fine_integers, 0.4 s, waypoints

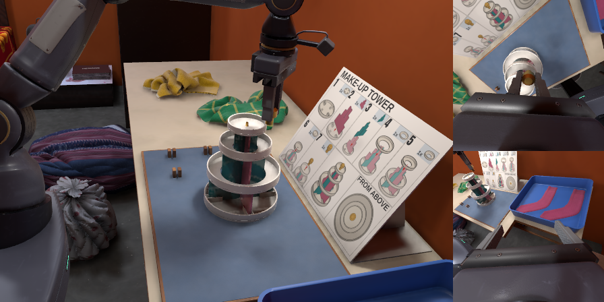R 354 -364 274, 66 54 -52, 58 -81 -11, 110. L 566 219 260, 0 0 -100, -57 -82 0, 26. Camera 348 -528 600, 15 86 -49, 99 -15 5
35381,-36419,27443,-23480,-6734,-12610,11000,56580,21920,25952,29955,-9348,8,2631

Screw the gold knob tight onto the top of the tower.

35334,-36380,27471,-23485,-6737,-12628,11000,53348,26706,26048,30497,-7471,25,2048
